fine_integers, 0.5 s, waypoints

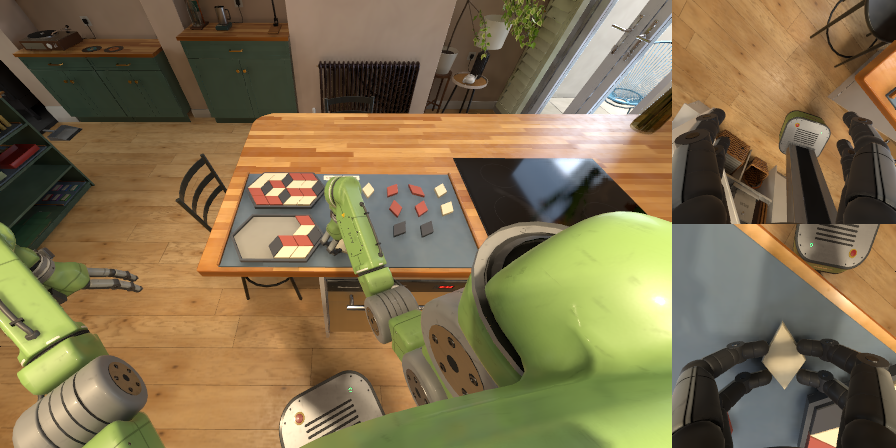R 496 -232 15, 0 0 -100, -19 98 0, 27, tips 18 -22 131, 18 20 131, -18 21 131, -18 -22 131. L 508 381 153, 0 0 -100, 29 -96 0, 126, tips 18 74 147, 18 -74 147, -18 -74 147, -18 74 147. Base. Head -25 53. Camera 102 -30 713, 55 -25 -80, -42 -91 0
49568,-23222,1492,-2959,31273,1,2652,1799,-2205,13062,1842,2047,13066,-1842,2090,13096,-1842,-2155,13124,50776,38143,15317,-31066,-4654,7,12610,1842,7400,14658,1842,-7407,14654,-1842,-7407,14654,-1842,7407,14654,0,0,0,-4307,9181

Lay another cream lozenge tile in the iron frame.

49826,-22965,4097,-2957,31275,7,1160,1799,-1838,12865,1842,1292,12788,-1842,1333,12815,-1842,-1443,12882,50744,38122,15341,-31022,-4648,-3,12610,1842,7400,14657,1842,-7408,14653,-1842,-7408,14654,-1842,7407,14654,-43,-33,-4,-4303,9180
